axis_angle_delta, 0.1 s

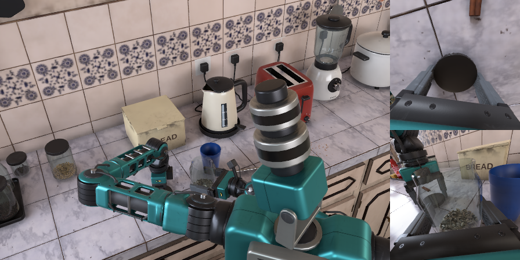R 410 355 58, 17 97 -17, 98 -18 -1, 90. L 345 482 14, 0 0 -100, 93 35 0, 84. Camera -541 2 1060, 74 28 -61, 33 -94 -4

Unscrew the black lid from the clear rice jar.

right position: 0.0 0.0 0.0; rotation: -0.82 -0.57 0.06 0.1; gripper: 8.0
left position: 0.0 0.0 0.0; gripper: 9.4
